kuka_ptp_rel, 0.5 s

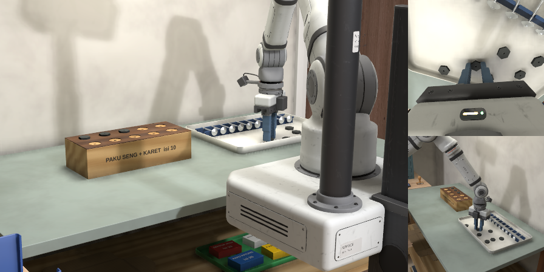R joints 28 46 98 0 36 -53, 559 -263 19, 0 0 -100, 43 -90 0, 22. Torso joints 574. Base. Camera -813 948 506, 78 -56 -26, -58 -81 0

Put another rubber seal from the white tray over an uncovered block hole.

PTP_REL {A1 -0.59, A2 -4.65, A3 -0.02, A4 -0.05, A5 4.90, A6 2.62}
GRIP(16.3)
